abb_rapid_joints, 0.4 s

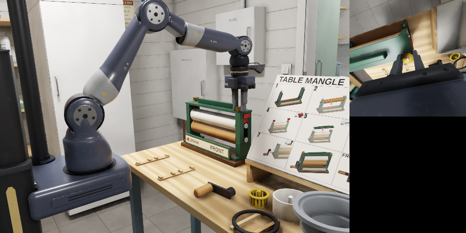R joints 13 45 58 0 78 166, 602 -125 223, 0 0 -100, 1 -100 0, 29. Torso joints 514. Base. Camera -180 -878 430, 53 82 -21, 83 -55 -5
MoveAbsJ [13.1,44.6,58.0,0.1,77.6,166.5], vmax, fine, tool0;
g_MoveTo 28.9;
Set_torso [514.0];
Set_base [0.0,0.0,0.0];

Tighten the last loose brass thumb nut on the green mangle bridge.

MoveAbsJ [13.0,44.7,57.7,-0.1,77.8,132.7], vmax, fine, tool0;
g_MoveTo 43.9;
Set_base [0.0,0.1,0.0];
